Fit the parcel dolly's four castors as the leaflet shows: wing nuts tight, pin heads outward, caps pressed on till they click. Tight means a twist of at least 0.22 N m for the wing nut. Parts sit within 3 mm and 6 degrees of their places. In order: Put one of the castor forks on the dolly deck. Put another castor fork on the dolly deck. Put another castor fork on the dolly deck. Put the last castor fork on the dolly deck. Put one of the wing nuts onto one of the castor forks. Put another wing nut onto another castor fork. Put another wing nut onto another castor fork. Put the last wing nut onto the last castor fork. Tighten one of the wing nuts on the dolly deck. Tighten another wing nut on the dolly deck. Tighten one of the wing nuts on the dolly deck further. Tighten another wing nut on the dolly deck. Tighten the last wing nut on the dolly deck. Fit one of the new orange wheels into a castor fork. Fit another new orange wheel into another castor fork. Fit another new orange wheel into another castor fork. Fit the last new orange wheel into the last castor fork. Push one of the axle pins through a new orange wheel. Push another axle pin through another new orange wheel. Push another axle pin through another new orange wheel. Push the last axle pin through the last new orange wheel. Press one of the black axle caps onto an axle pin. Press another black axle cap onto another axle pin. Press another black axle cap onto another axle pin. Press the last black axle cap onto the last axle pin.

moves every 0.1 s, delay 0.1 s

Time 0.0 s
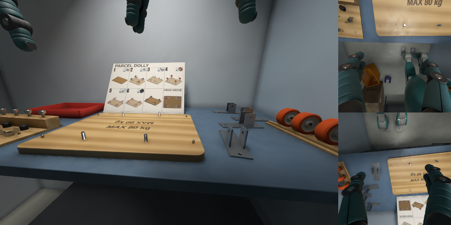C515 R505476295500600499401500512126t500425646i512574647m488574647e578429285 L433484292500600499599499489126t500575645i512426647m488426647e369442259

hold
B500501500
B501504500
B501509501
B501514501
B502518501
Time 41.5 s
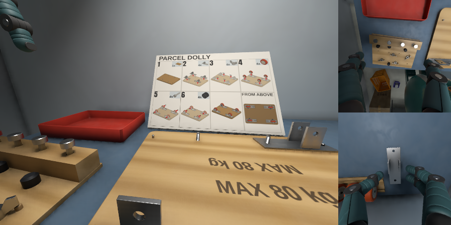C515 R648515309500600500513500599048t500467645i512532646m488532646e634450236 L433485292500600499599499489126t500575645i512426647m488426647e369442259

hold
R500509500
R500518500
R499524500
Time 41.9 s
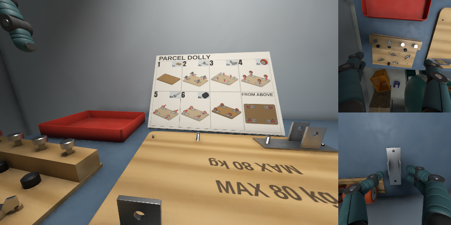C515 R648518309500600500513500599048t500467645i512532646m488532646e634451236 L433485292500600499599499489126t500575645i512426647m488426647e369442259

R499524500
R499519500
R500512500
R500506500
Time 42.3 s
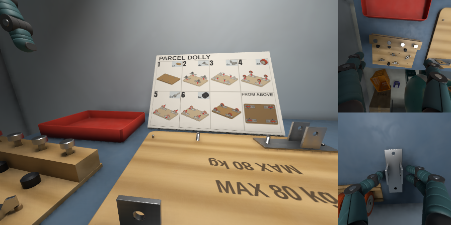C515 R648527309500600500513500599048t500467645i512532646m488532646e634453237 L433485292500600499599499489126t500575645i512426647m488426647e369442259

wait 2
Rt500504500i500496500m500496500
Ri500495500m500495500
Rt500504500
Rt500504500i500495500m500495500
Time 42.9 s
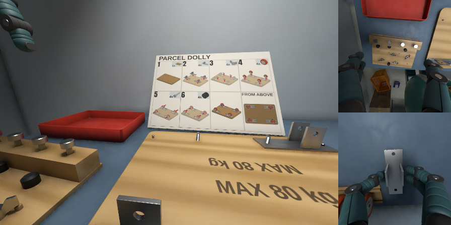C515 R648528309500600500513500599043t500469645i512529646m488530646e634454237 L433485292500600499599499489126t500575645i512426647m488426647e369442259

Rt500504500i500495500m500495500
Rt500504500m500495500
Rt500504500i500496500m500495500
Rt500504500i500495500m500495500
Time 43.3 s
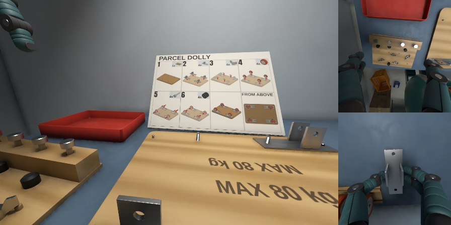C515 R648528309500600500513500599033t500473645i512524646m488524646e634454237 L433485292500600499599499489126t500575645i512426647m488426647e369442259

Rt500504499i500496499m500496499
R500500500499500500500t500516494i500488496m500488496
Rt500527488i500479492m500479492
Rt500530486i500477491m500477491
R500500500t500530486i500476491m500476491
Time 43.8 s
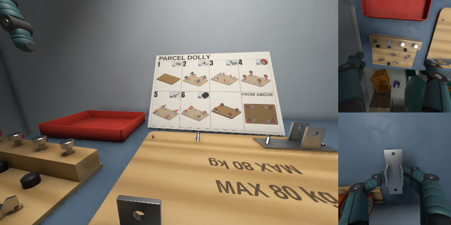C515 R648528309500600499513501599029t500476645i512522646m488522646e634454237 L433485292500600499599499489126t500575645i512426647m488426647e369442259

hold
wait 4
R496481500
R490462501
R477457503
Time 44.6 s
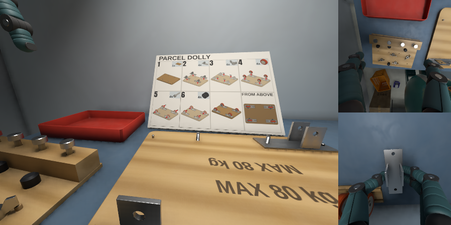C515 R647525309500600499513501599028t500477644i512522646m488522646e634453237 L433485292500600499599500489126t500575645i512426647m488426647e369442259

R463463504
R454471505
R449479505
R446486505500499500500
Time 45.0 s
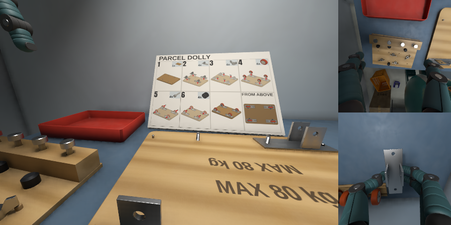C515 R633509310500600500513500599028t500477644i512522646m488522646e634449236 L433485292500600499599500489126t500575645i512426647m488426647e369442259

R446489506e495495513
R445491506e493495518
R445493506
R445497505
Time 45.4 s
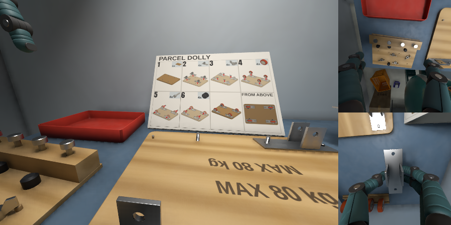C515 R609504313501600500512500599028t500477644i512522646m488522646e631447241 L433485292500600499599500489126t500575645i512426647m488426647e369442259

R445497506
R445499506
R445499506e484500530
R446500505e480497531
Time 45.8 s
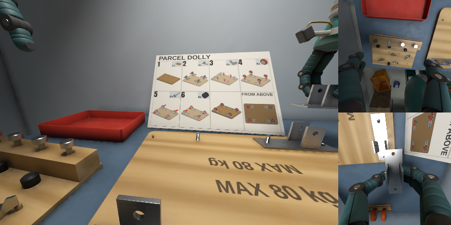C515 R585503315501600500512500599028t500477644i512522646m488522646e626448253 L433484292500600499599500489126t500575645i512426647m488426647e369442259

R445502505500499501500e478500532
R445503505e474502534
R445503506e471500533
R446503506
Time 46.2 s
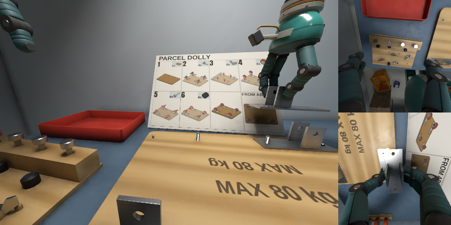C515 R561504317500600500511500599028t500477644i512522646m488522646e616448268 L433485292500600499599500489126t500575645i512426647m488426647e369442259

R445505505
R445506505
R446507506
R446507506e456501525
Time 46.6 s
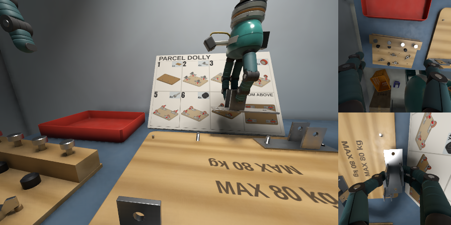C515 R536507319500600500511500599028t500477644i512522646m488522646e601449282 L433485292500600499599500489126t500575645i512426647m488426647e369442259

R446508506e454501522
R447509505500499500500e454505519
R450512505e456506515
R460513504
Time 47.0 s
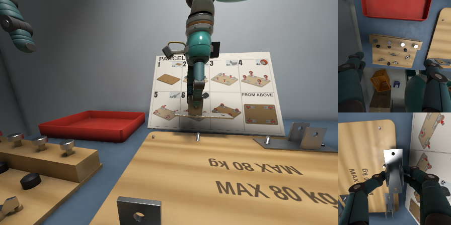C515 R513510322500600499511501599028t500477644i512522646m488522646e581451292 L433485292500600499599500489126t500575645i512426647m488426647e369442259

R472511503501500500500
R486507501
hold
hold
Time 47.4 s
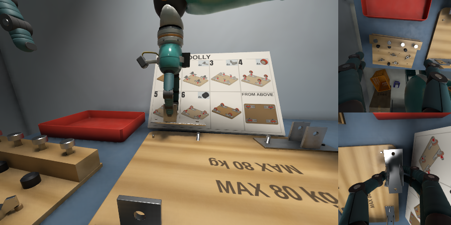C515 R500515323501600500510500599028t500477644i512522646m488522646e568453295 L433484292500600499599500489126t500575645i512426647m488426647e369442259

hold
R500499500
hold
hold
R499501490
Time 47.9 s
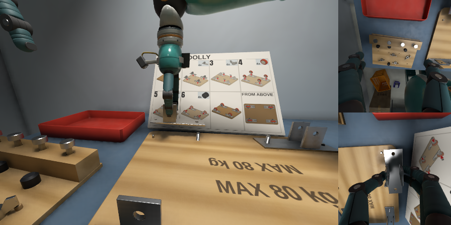C515 R500515323500600500510500599028t500477644i512522646m488522646e568453295 L433485292500600499599499489126t500575645i512426647m488426647e369442259

R497502480500500499500
R497504479
R498505484500500499500
R499504491
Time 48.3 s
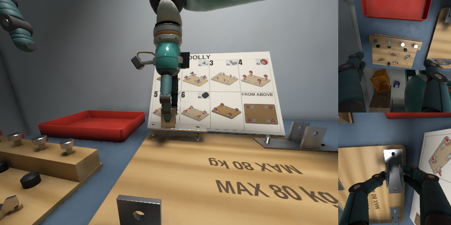C515 R499517316501600500510500599028t500477644i512522646m488522646e569453295 L433484292500600499599499489126t500575645i512426647m488426647e369442259

hold
R500499500
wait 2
R500502500t500529487m500475490
R500506500500500499500
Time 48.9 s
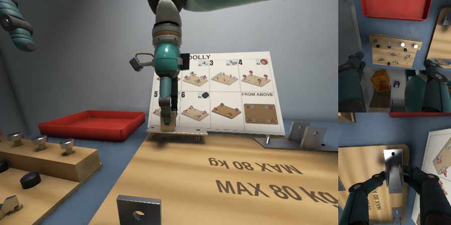C515 R499517314502600500510500599028t500477644i512522646m488522646e569454295 L433484292500600499599499489126t500575645i512426647m488426647e369442259

R500508500
R500509500
R500510500
R500509499
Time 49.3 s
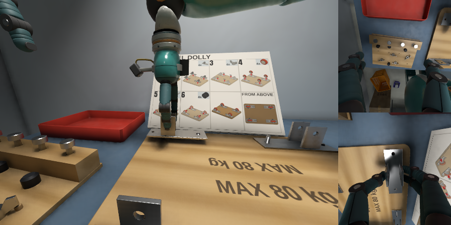C515 R499521314502600500510500599028t500477644i512522646m488522646e569456295 L433485292500600499599499489126t500575645i512426647m488426647e369442259

R500505500
hold
hold
hold
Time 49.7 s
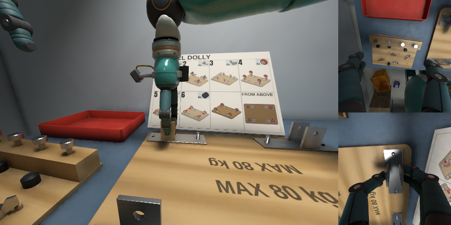C515 R499523314502600500510500599028t500477644i512522646m488522646e569457295 L433485292500600499599499489126t500575645i512426647m488426647e369442259

R500501500t500515495i500488496m500487496
Rt500501500i500499500m500499500
Rt500499500i500501500m500501500
Rt500498500i500503500m500503500
Rt500497500i500504500m500504500
Rt500493500i500509500m500509500
Rt500492500
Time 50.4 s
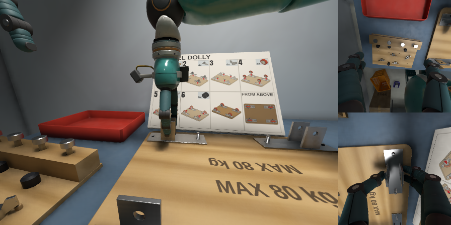C515 R499524314502600500510500599036t500473645i512525646m488526647e569457295 L433485292500600499599499489126t500575645i512426647m488426647e369442259

Rt500495500
hold
hold
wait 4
R500494500
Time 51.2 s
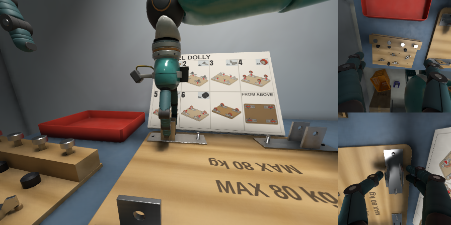C515 R499524314502600500510500599049t500467645i512532646m488533647e569457295 L433484292500600499599499489126t500575645i512426647m488426647e369442259

R500484500
R500477500e500485498
R500475500e501483497
R500474500
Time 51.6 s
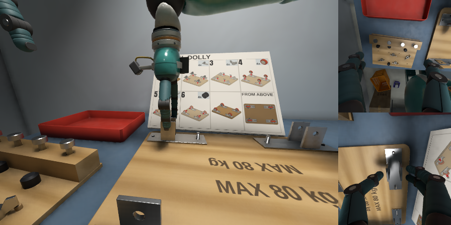C515 R499518314502600500510500599049t500467645i512533646m488533647e569454295 L433484292500600499599499489126t500575645i512426647m488426647e369442259

R500474500500500500500
R500479500
R500490499
hold
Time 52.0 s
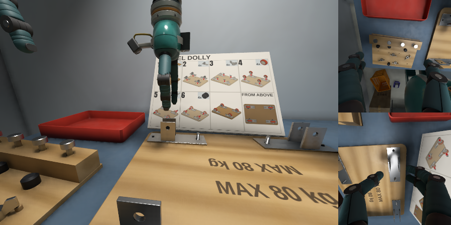C515 R498507314502600500510500599049t500467645i512533646m488533647e569448294 L433485292500600499599499489126t500575645i512426647m488426647e369442259

hold
hold
B499501500
B496504500
B492509500
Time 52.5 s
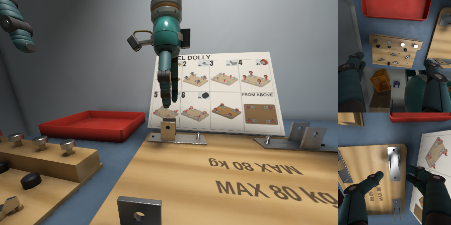C515 R499507314502600500510500599049t500467645i512533646m488533647e569448294 L433485292500600499599500489126t500575645i512426647m488426647e369442259

B487515500
B483520500
B480523500
B477527500
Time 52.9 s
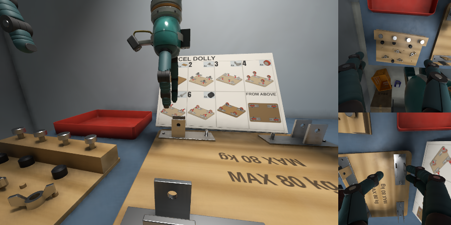C515 R499507314502600500510500599049t500467645i512533646m488533647e570448295 L433485292500600499599500489126t500575645i512426647m488426647e370442259

B475530500
B472533500
B471535500
B469536500
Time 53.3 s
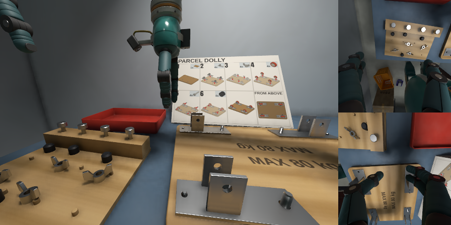C515 R499507314502600500510500599049t500467645i512533646m488533647e571448295 L433485292500600499599500489126t500575645i512426647m488426647e371442260

B469536500
B469536500
B470535500
B471534500
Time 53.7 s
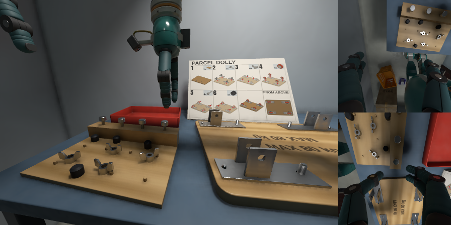C515 R499507314502600500510500599049t500467645i512533646m488533647e571448295 L433485292500600499599499489126t500575645i512426647m488426647e371442260

B473532500
B475530500
B478526500
B481522500
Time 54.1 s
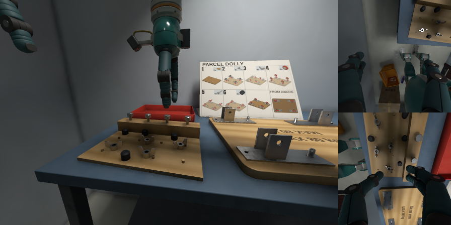C515 R499507314502600500510500599049t500467645i512533646m488533647e571448295 L433485292501600499599499489126t500575645i512426647m488426647e371442260

B484518500
B488514500
B493509500
B497504500
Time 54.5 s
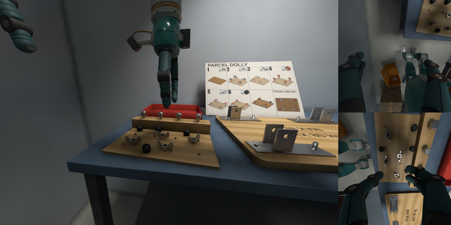C515 R499507314502600500510499599049t500467645i512533646m488533647e570448294 L433485292501600500599499489126t500575645i512426647m488426647e370442259

hold
hold
hold
hold
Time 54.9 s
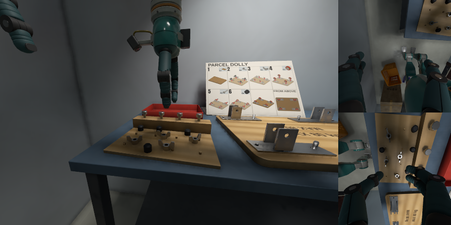C515 R499507314502600500510500599049t500467645i512533646m488533647e569448294 L433485292500600499599500489126t500575645i512426647m488426647e369442258

R509508499500488501500t500502501i500498500m500497500
R518516499501476501500t500510501i500489500m500489500
R523520499501472501500t500511500i500488500m500488500
R522519499501471502500t500511500i500489500m500489500
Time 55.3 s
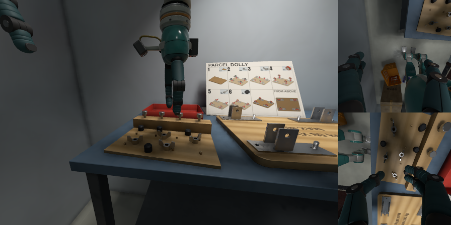C515 R504511314501600502487499599038t500472646i512527646m488527647e573451293 L433485292500600499599499489126t500575645i512426647m488426647e369442258

R522519499502471502500t500508498i500494499m500494499
R522519499502472501500t500503500i500498500m500497500e524509493
R519517499502475500500t500507498i500495499m500494499
R515514499502479500500t500515494i500488496m500487496
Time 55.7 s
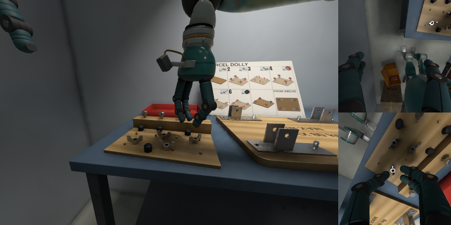C515 R513520314497600504447495585021t500481645i512520646m488519646e585456291 L433485292501600499599499489126t500575645i512426647m488426647e369442258

R508508499500488500500t500503500i500498500m500498500
R503502500t500494502i500503501m500504501
R500500500500500500500
hold
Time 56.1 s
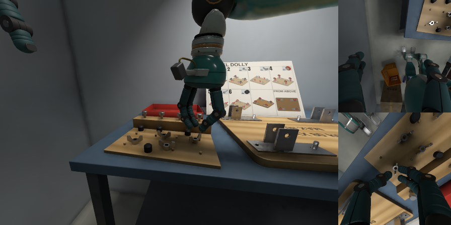C515 R516523313497600504435495576015t500484644i512516646m488516646e589459289 L433485292500600499599499489126t500575645i512426647m488426647e369442258

hold
hold
R499511502
R499522503
R499522502
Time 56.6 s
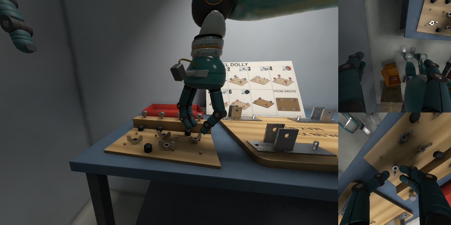C515 R516524314497600504435494576020t500480645i512518646m488518646e589460290 L433485292500600499599499489126t500575645i512426647m488426647e369442259

R500516501
R500508500
R500503500
Rt500500501
